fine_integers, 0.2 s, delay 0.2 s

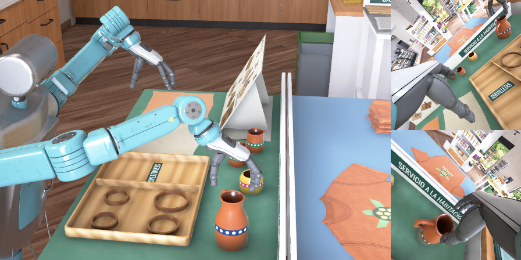R 768 -162 175, 0 0 -100, 100 0 0, 77, tips 15 1 124, 21 93 126, 4 93 125. L 483 229 265, 0 0 -100, -100 0 0, 96, tips 15 12 123, 21 -106 124, 4 -106 125. Base. Camera 851 -1313 866, -14 89 -43, 99 15 -1
76818,-16217,17478,-22196,-22205,40,7709,1518,75,12435,2110,9298,12554,413,9269,12531,48268,22929,26538,-22216,22207,-5,9600,1520,1201,12309,2117,-10567,12424,410,-10620,12530,0,0,0

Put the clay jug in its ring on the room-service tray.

76893,-16082,16092,-22208,-22217,10,7337,1518,375,12435,2109,9098,12554,413,8969,12531,48266,22933,26525,-22220,22211,-5,9600,1520,1201,12309,2117,-10567,12424,410,-10620,12529,0,15,0
